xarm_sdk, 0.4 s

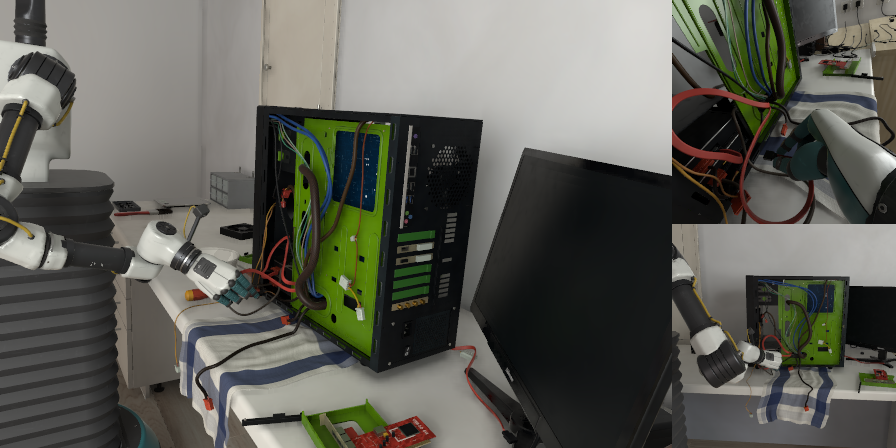R 384 -449 798, 76 6 -64, 13 -99 6, 0, tips 15 39 125, 16 56 126, 7 44 67, -10 41 59, -21 41 54. Camera -17 -1414 1188, 52 83 -21, 85 -52 6
arm.set_servo_cartesian([384.2, -448.5, 798.0, 174.9, -49.8, 11.5])
arm.set_gripper_position(0)
arm.move_thumb(14.8, 38.8, 125.4)
arm.move_index(16.0, 55.7, 126.1)
arm.move_middle(6.6, 44.4, 67.2)
arm.move_ring(-10.3, 41.4, 59.3)
arm.move_little(-21.4, 40.7, 53.8)

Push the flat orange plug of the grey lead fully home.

arm.set_servo_cartesian([399.2, -434.0, 797.8, 178.7, -52.7, 8.5])
arm.move_thumb(15.1, 46.5, 123.2)
arm.move_index(17.0, 49.2, 124.1)
arm.move_middle(6.6, 44.4, 67.5)
arm.move_ring(-10.4, 41.3, 59.5)
arm.move_little(-20.9, 40.8, 54.0)
